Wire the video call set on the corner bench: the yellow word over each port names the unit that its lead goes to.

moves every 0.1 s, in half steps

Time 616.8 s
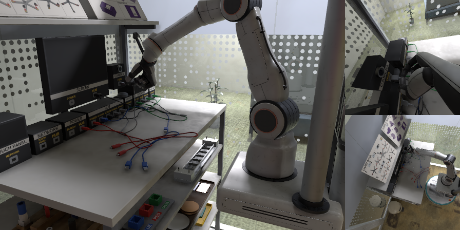C517 R445569589424564514545536582000t525561655i527580657m509564589r485561579l469559572e551486482

R498498500500500498500
R496496502498498494500
R496496502497498492500
R494498500497498490500
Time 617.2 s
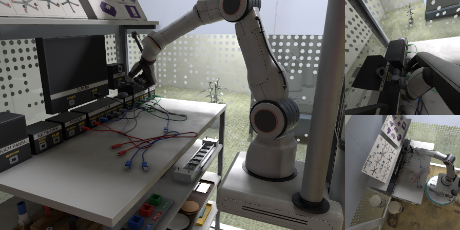C517 R445568589426566513546535582000t525561655i527580657m509564589r485561579l469559572e550486483

R494500500497498490500
R494498500499500492500
R494496502499500492500
R492498501499500492500
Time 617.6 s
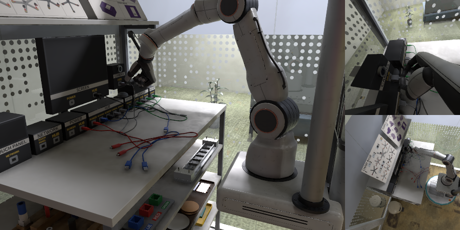C517 R445569589431571512548533581000t525561655i527580657m509564589r485561579l469559572e549487484

hold
hold
hold
hold
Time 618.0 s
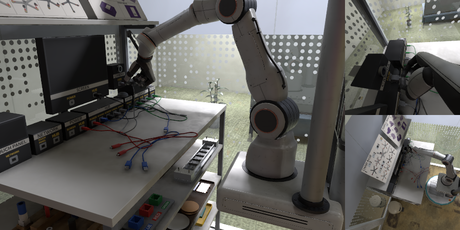C517 R445569589432573512548532581000t525561655i527581657m509564589r485561579l469559572e548488484

hold
R494500502500498498500
R490500503500500496500
R488498503500500496500
R486498501500500496500
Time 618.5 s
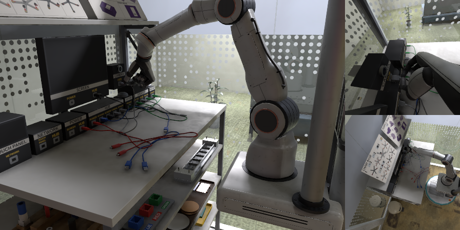C517 R444569590434574511549531581000t523561655i527581657m509564589r485561579l469559572e547488485

R488498503502500496500
R488498503502500494500
R486498503502500494500
hold
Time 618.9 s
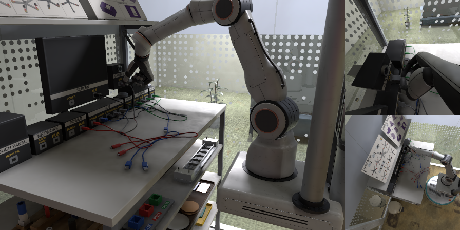C517 R444569590437577512551529581000t523561654i527581657m509564589r485561579l469559572e545489486

R488498503
hold
hold
R486496501
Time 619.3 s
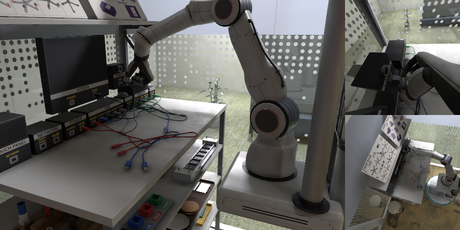C517 R444569590437577513552529581000t522561654i527581657m509564589r485561579l469559572e545489486

R486494501
R484494501
R484494503
R482494503
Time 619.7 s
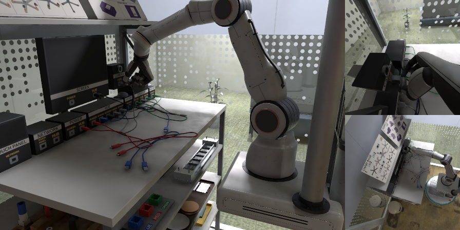C517 R444569590437577513552529581000t522561654i527581657m509564589r485561579l469559572e545490486

hold
R480496501
R478496502
hold
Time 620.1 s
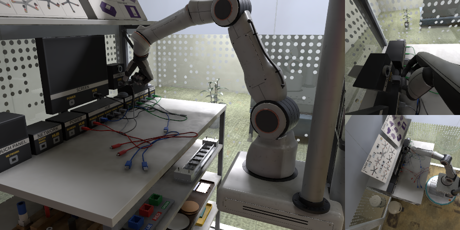C517 R443568590437577513552529580000t522562654i526582657m509564589r485561579l469559572e544490486

R478498502
hold
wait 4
R494500500t502507497i501492496
R502500498t500501500i500499500
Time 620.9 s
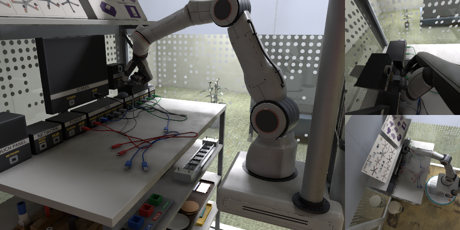C517 R443568590437577513552529581000t523562654i527582657m509564589r485561579l469559572e544490486

R506500498500498498500t500499500i500501500
R508500495t500498500i500502500
R512500493t500497500i500503500
R516496493t500490500i499506499m500499505r500499502l500499502
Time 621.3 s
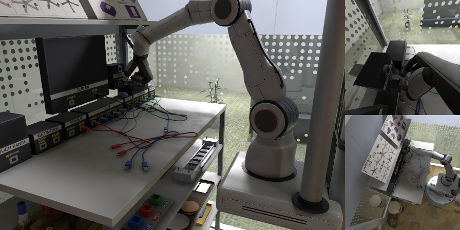C517 R444568590438577512551528581000t523560654i526584657m509564589r485561579l469559572e545489485

R523484490t501484501i498510499m500498510r500497509l501497508
R531472486500498500500t501484501i498509499m500497511r500499507l501498505
R540464475500488496500i499504500m500500508r500499504l502497505
R544464469500478494500t501496500i500499500m500500506r501497505l501498504
